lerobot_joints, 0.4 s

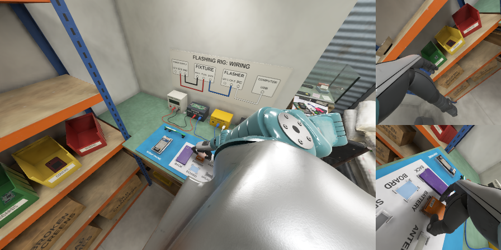R joints -61 51 22 118 33 -23 22, 224 -446 27, 0 0 -100, 100 1 0, 24, tips 16 20 106, 17 74 107, 6 45 63. L joints 61 40 -60 126 37 -98 67, 455 150 250, 0 0 -100, -100 0 0, 96, tips 15 12 123, 21 -106 124, 4 -106 125. Torso joints 383. Base. Head -59 43. Camera 87 -71 644, 37 -62 -69, -86 -52 0
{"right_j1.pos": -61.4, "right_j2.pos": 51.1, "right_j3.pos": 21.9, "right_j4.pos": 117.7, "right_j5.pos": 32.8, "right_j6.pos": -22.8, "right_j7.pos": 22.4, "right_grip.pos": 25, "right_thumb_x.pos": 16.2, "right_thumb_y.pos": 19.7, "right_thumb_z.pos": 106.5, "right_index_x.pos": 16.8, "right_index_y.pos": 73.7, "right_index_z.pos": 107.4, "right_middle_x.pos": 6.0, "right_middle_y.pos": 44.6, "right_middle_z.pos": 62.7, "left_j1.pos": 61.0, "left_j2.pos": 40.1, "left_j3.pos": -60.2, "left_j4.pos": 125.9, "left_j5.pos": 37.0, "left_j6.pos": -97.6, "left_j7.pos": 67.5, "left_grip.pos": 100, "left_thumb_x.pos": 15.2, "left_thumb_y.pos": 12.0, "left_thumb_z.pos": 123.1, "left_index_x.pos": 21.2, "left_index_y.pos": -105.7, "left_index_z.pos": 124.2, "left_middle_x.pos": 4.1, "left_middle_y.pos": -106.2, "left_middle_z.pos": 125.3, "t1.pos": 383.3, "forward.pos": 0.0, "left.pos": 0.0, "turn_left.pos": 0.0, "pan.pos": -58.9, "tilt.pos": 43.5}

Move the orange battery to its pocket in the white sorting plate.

{"right_j1.pos": -58.7, "right_j2.pos": 50.7, "right_j3.pos": 19.0, "right_j4.pos": 115.5, "right_j5.pos": 31.9, "right_j6.pos": -22.1, "right_j7.pos": 22.0, "right_grip.pos": 9, "right_thumb_x.pos": 16.2, "right_thumb_y.pos": 23.7, "right_thumb_z.pos": 105.3, "right_index_x.pos": 17.4, "right_index_y.pos": 68.9, "right_index_z.pos": 106.1, "right_middle_x.pos": 6.0, "right_middle_y.pos": 44.2, "right_middle_z.pos": 62.9, "left_j1.pos": 61.0, "left_j2.pos": 40.1, "left_j3.pos": -60.1, "left_j4.pos": 125.9, "left_j5.pos": 37.0, "left_j6.pos": -97.7, "left_j7.pos": 67.5, "left_grip.pos": 100, "left_thumb_x.pos": 15.2, "left_thumb_y.pos": 12.0, "left_thumb_z.pos": 123.1, "left_index_x.pos": 21.2, "left_index_y.pos": -105.7, "left_index_z.pos": 124.2, "left_middle_x.pos": 4.1, "left_middle_y.pos": -106.2, "left_middle_z.pos": 125.3, "t1.pos": 383.3, "forward.pos": 0.0, "left.pos": 0.0, "turn_left.pos": 0.0, "pan.pos": -58.9, "tilt.pos": 43.5}
